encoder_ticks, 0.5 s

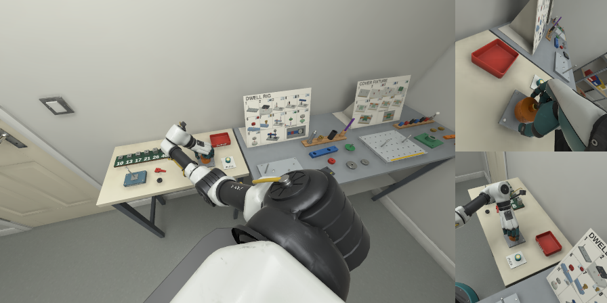R joints 38 4 51 -29 -109 120, 491 -365 46, 1 0 -100, -60 -80 -1, 42, tips 16 8 125, 15 86 126, 6 44 74, -10 41 66, -22 39 60. Torso joints 444. Base. Head -47 49. Camera 46 -61 694, 44 -48 -76, -74 -68 0
2481,2092,2631,1723,811,3409,42,16,8,125,15,86,126,6,44,74,-10,41,66,-22,39,60,444,0,0,2048,1509,2604

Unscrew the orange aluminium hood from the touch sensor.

2598,2110,2438,1835,767,3654,42,16,8,125,15,85,126,6,44,74,-10,41,66,-22,39,60,444,0,0,2048,1510,2604
